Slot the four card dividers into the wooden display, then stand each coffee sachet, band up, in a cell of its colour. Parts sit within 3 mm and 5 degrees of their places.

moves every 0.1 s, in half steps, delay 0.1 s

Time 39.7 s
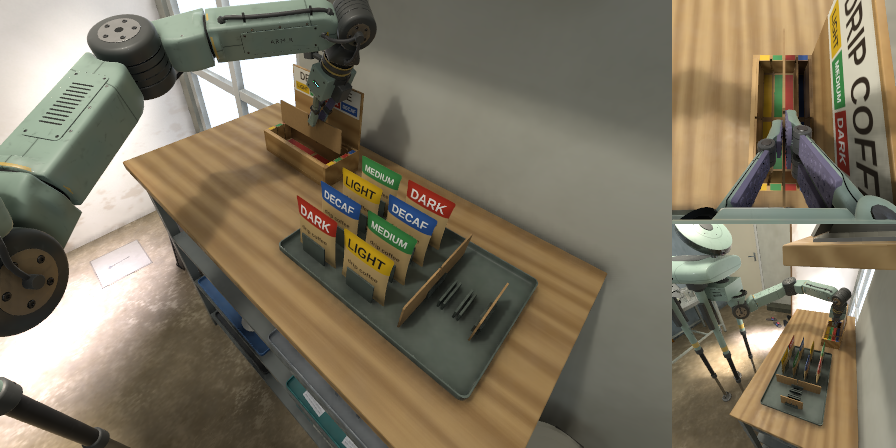C545 R489593431469590531571500571002e422546384

R500500500
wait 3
R500506500
R500510500
R500510500e498498499
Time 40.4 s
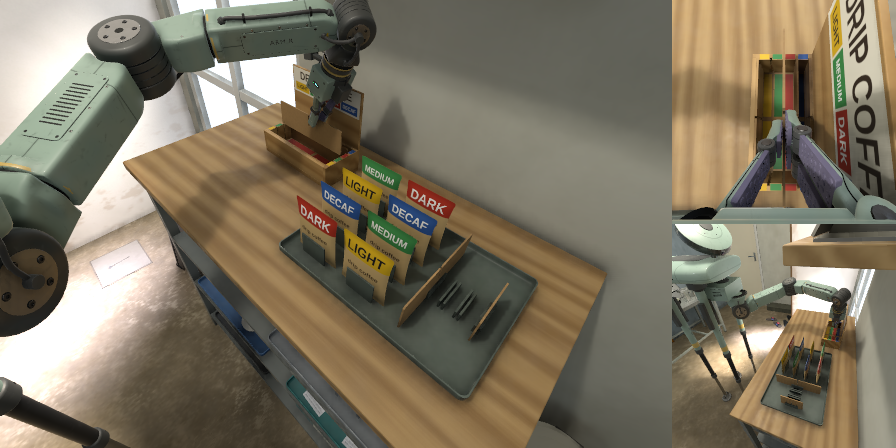C545 R489594430469590531571500571002e422546384

R498506499
R497504498
R497502498
R501504498
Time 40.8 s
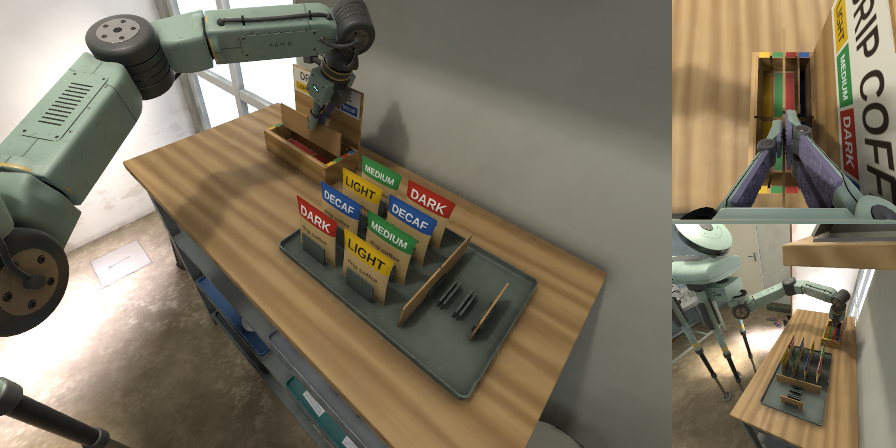C545 R489595430470590531571500570002e422546384

R503504499
R502504501
R498502503
hold
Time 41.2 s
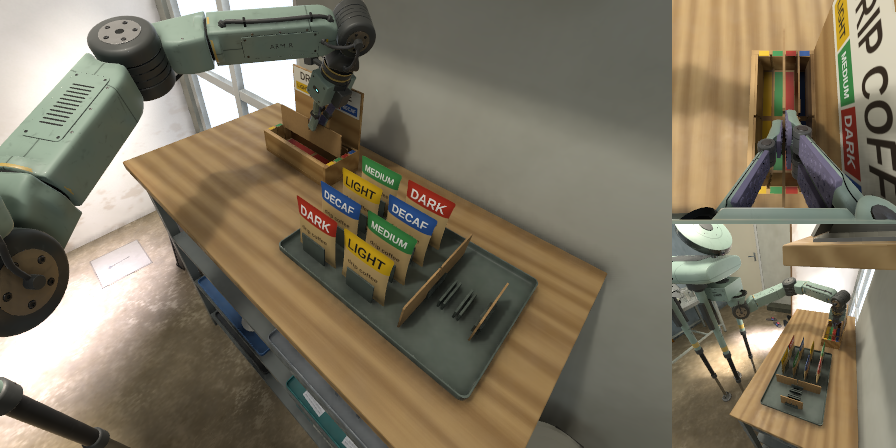C545 R489596430469590531571500571002e422546384

R500500500
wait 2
R500514500
R500530500
R500540500
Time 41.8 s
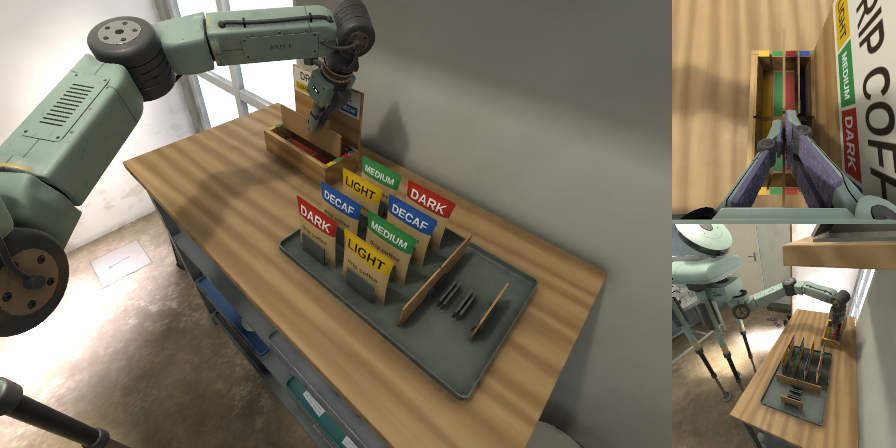C545 R489597430469590531571500571002e422547384

R500540500
R500534500
R500526500500500500510
R500514500500500500503
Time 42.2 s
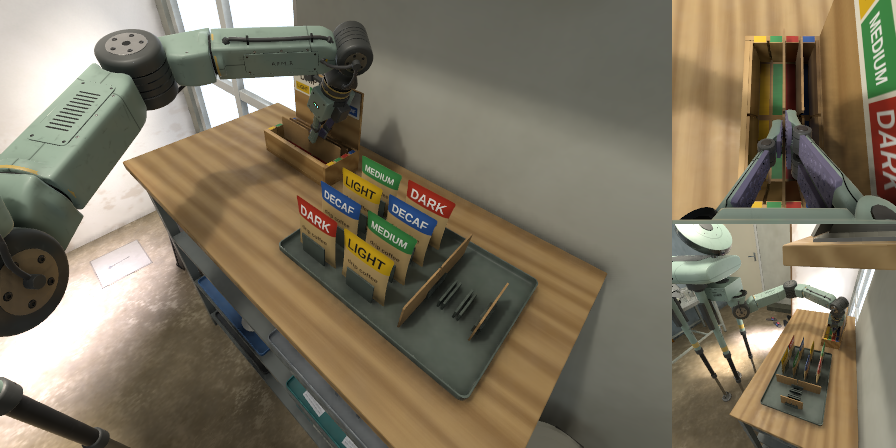C545 R489605430469590531571500570002e421551385

R500502500
R500482500e498486496
R500462500e502474494
R500436500e504464490
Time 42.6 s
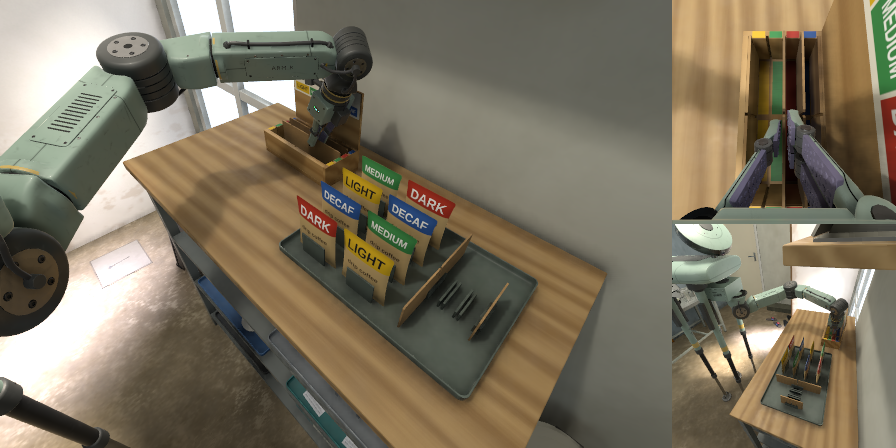C545 R489605430469590531571500570008e421551385

R503418495500502500510
R514424471500512500500
R526440443500524500500
R535466425500532500500
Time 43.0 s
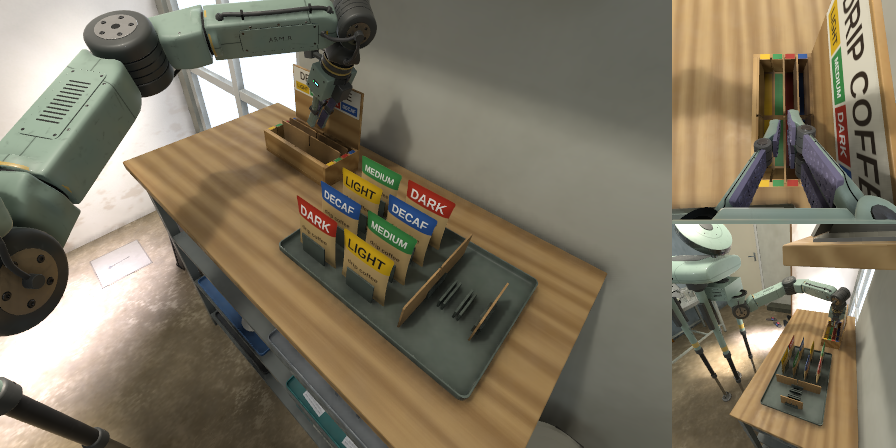C545 R490590428470590532573500568011e422544383

R540486419500536500500e500480493
R542496415500536500500e504484493
R541496417500534500500e508490495
R541496417499536502500e512492496
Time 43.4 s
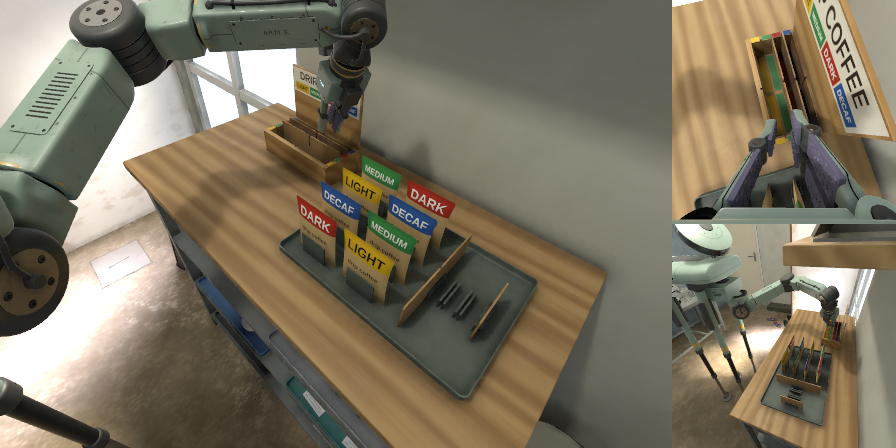C545 R498586411480590539588500547018e421539382

R542496415499536502500e515494495
R542496415498536499500e518496495
R542496415498536499500e520496494
R542496415500536500500e526496493
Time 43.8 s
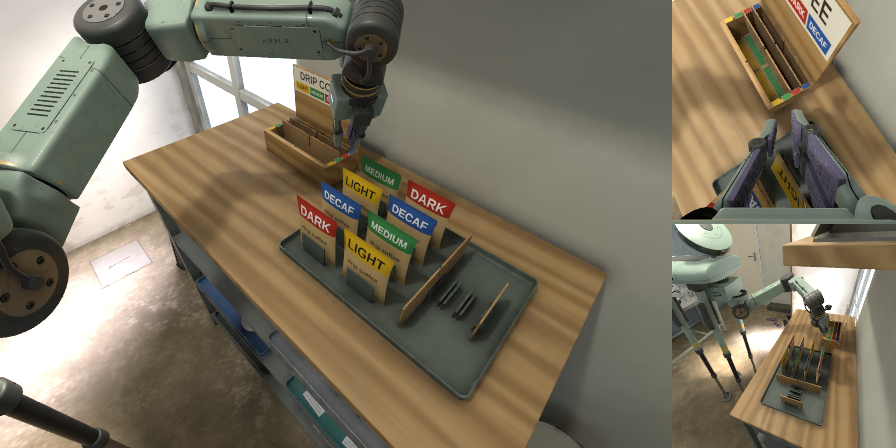C545 R507585393490590543598500522018e424538381

R541496412500536500500e529496492
R540496414498536499500e531498491
R542496415497536501500e535498489
R542498415499536502500e539498487
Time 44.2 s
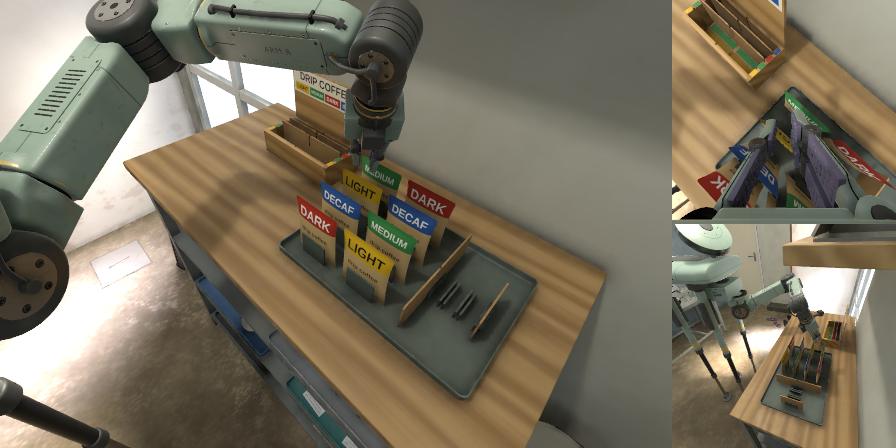C545 R516584374502590544600500495018e430537379

R542496415500536500500e539498487
R541496412498536499500e540498485
R540496414498536499500
R542496415500536500500
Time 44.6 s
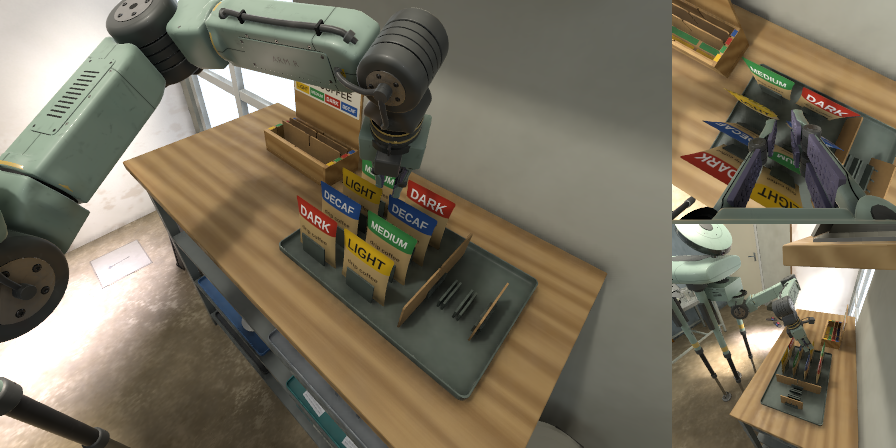C545 R525583356514590542595500469018e439536376

R542496415500536500500
R541496412498536499500e546500477
R538504418498534499500e541500476
R533532433500530500500
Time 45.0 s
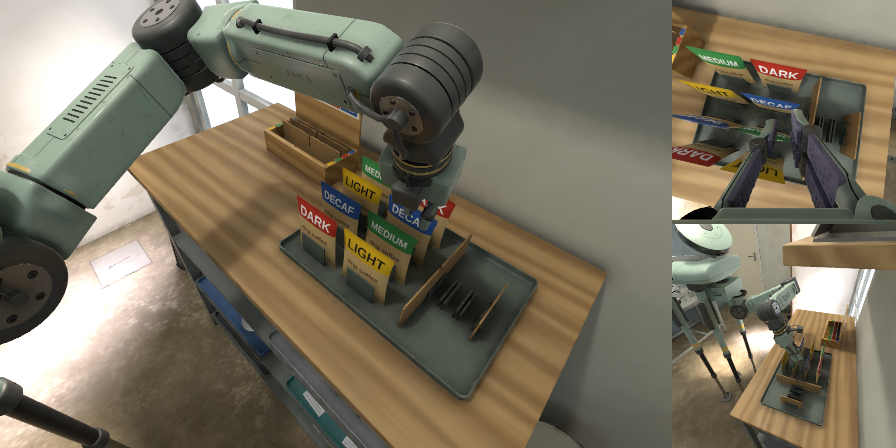C545 R534582337524590537583500445018e449537371

R526560448500524500500
R514570471498512499500
R505564489
R501546498500502500500
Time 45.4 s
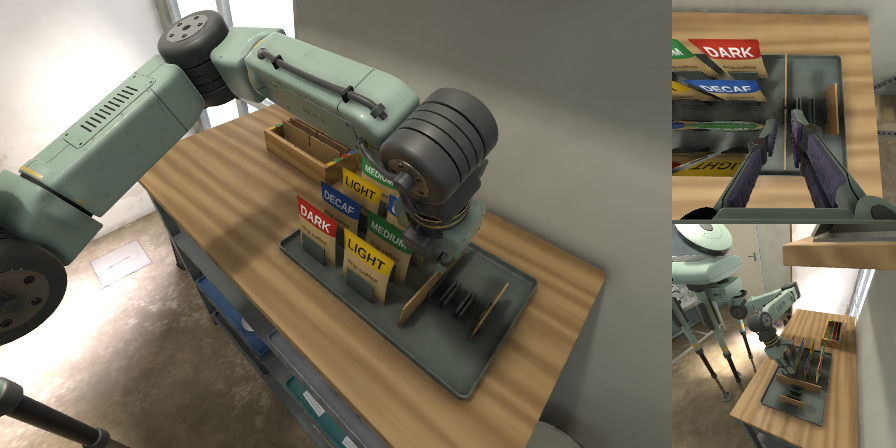C545 R539592326530590532573500432018e456542369

R500528500e501506503
R500514500
hold
hold
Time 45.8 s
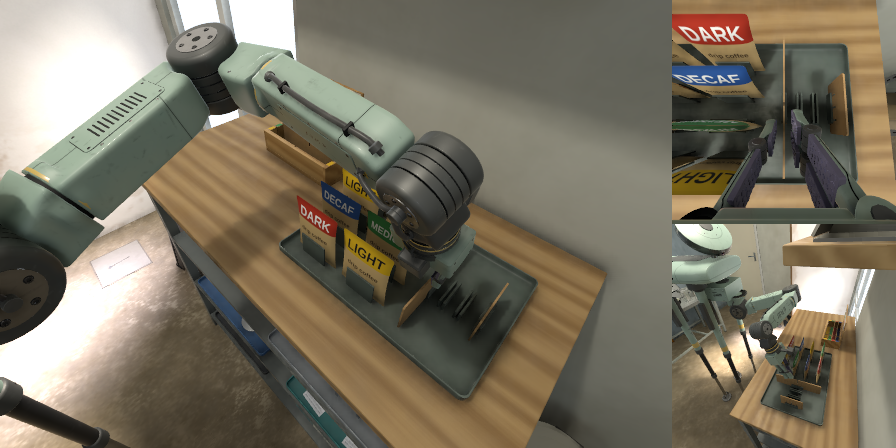C545 R539599326530590532572500431018e457544370

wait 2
R504514505
R508528510
R513540513
R515540514
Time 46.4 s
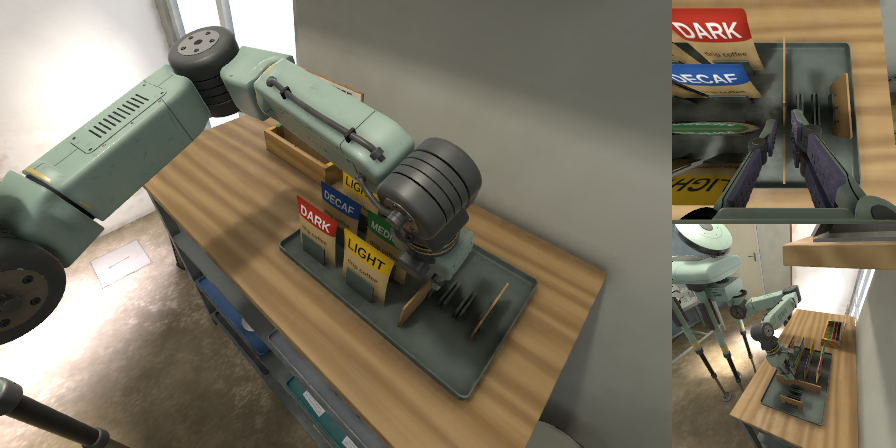C545 R540602327530590532572500431018e457546370

R511534512
R506520509
R502510504
hold
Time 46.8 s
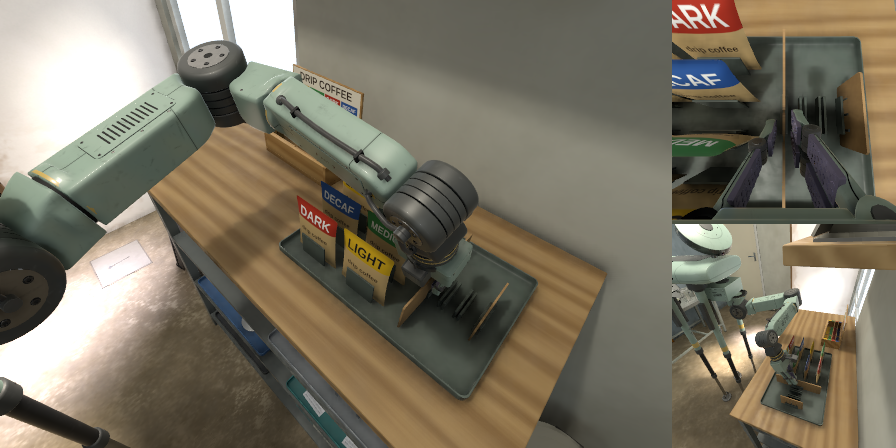C545 R543609329530590532572500431018e458550371

hold
R500500500498500499482
hold
hold
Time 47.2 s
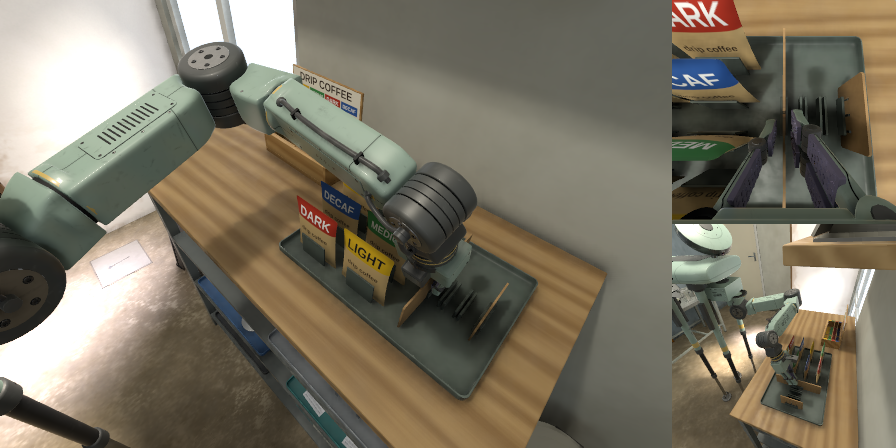C545 R543610329530590532572500431018e458551371

hold
hold
hold
hold
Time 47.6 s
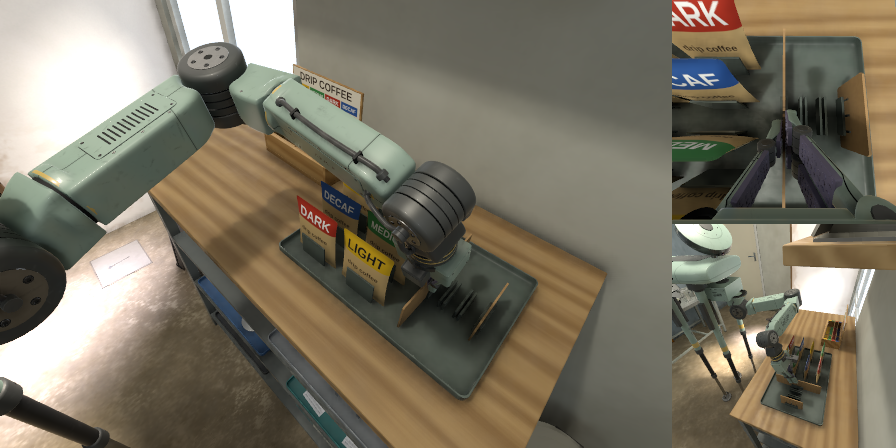C545 R543610329530590531572499431002e458551371

hold
hold
hold
R500480500
R500458500e497474493
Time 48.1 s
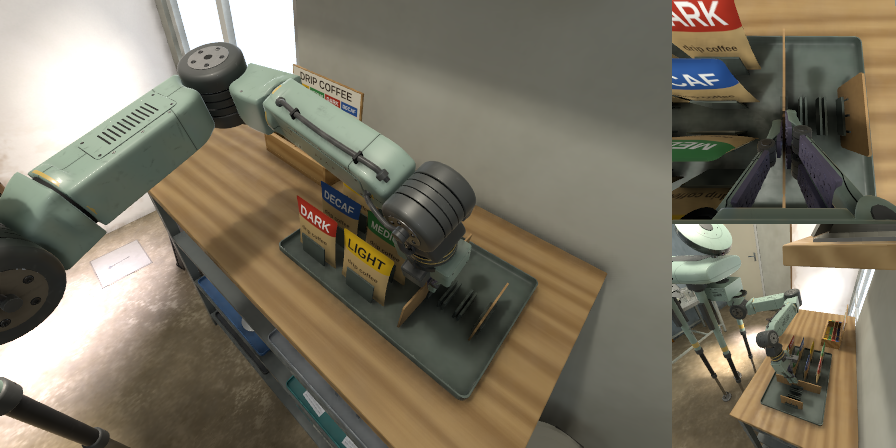C545 R543610329530590531572499431002e458551371

R500432500e494462491
R498412499e493456489
R499398502500498500500e491454487
R496394507500496500500e490452486
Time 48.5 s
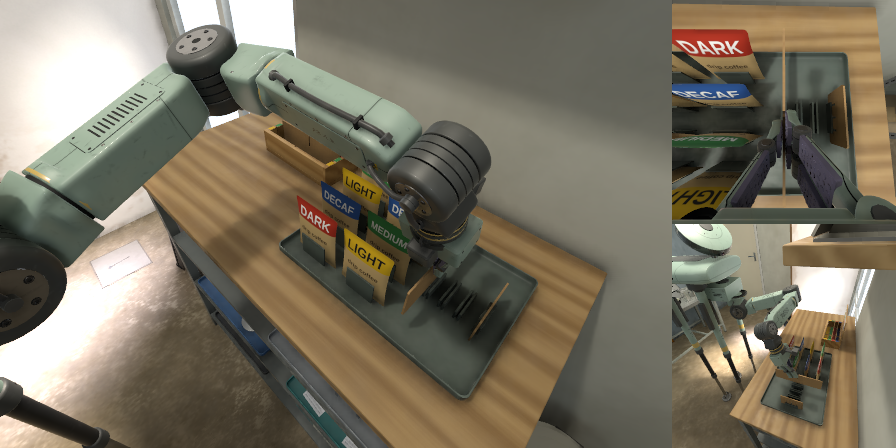C545 R543596329531590531572499431002e456544370

R486404526502488501500
R473416547502478501500
R462440568500470500500
R456468576500466500500e454480516
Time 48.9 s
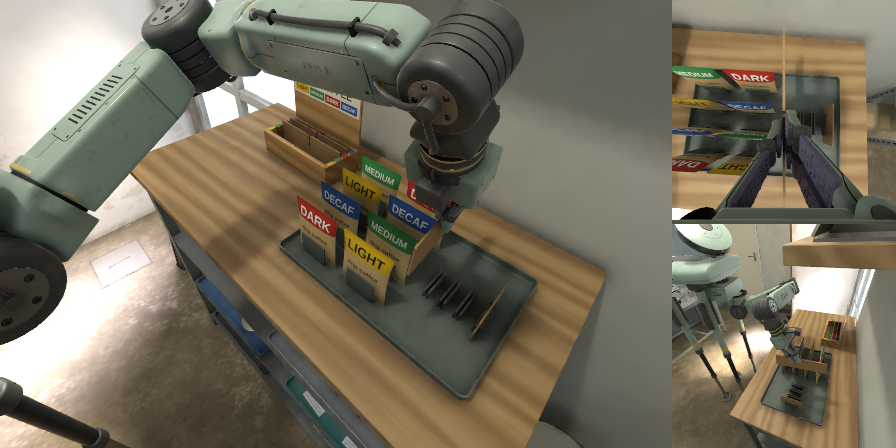C545 R539575335527590534578500438002e452535368

R452488583500464500500e451486518
R449498584502462501500e453492518
R450504582502462501500e456498517
R453504582500462500500e459498517
